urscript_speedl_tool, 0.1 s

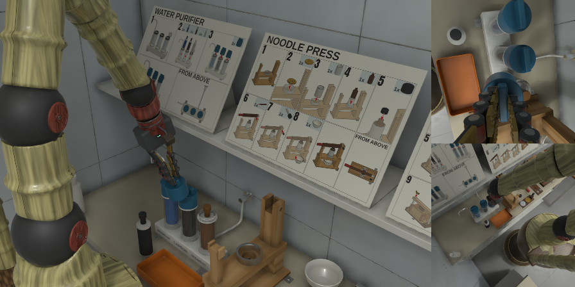R -125 665 1037, 22 96 16, 76 -27 59, 11. Camera 992, 0 48 88, 100 1 0

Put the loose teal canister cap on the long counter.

speedl(in_tool([0.191, -0.091, 0.017, 0.12, -0.08, 0.73]), a=5)
rq_move(255)
